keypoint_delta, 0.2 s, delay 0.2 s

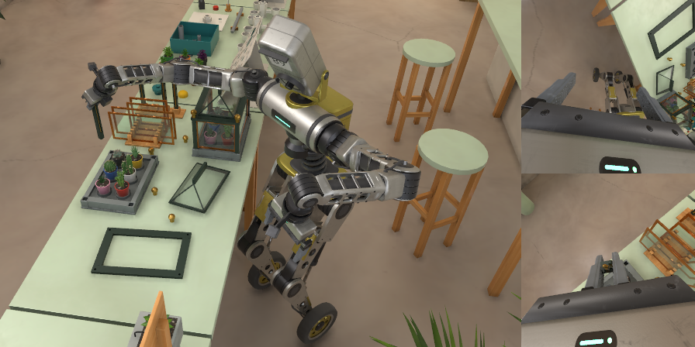R -567 1026 1525, -50 79 37, 59 0 80, 16. L 88 933 829, -16 97 20, -59 -26 77, 110. Base. Camera 1315, 2 66 75, 100 -4 0

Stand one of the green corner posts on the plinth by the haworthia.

R489518405494500477467500457 L500500500
